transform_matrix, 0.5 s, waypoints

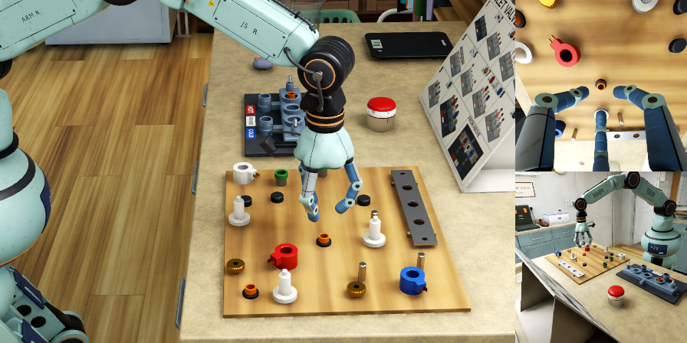R 501 -389 946, 0 0 -100, 76 65 0, 42, tips 0 -29 147, 25 15 147, -25 14 146. Base. Camera 38 -1484 1697, 26 82 -50, 95 -31 -2
matrix: -0.649 0.760 -0.003 0.501 0.760 0.649 0.000 -0.389 0.002 -0.003 -1.000 0.946; gripper: 0.042; thumb: 0.000 -0.029 0.147; index: 0.025 0.015 0.147; middle: -0.025 0.014 0.146
base: 0.000 0.000 0.000

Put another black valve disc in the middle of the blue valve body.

matrix: -0.650 0.760 0.005 0.502 0.760 0.650 -0.004 -0.391 -0.007 0.001 -1.000 0.923; thumb: 0.000 -0.029 0.146; index: 0.025 0.015 0.146
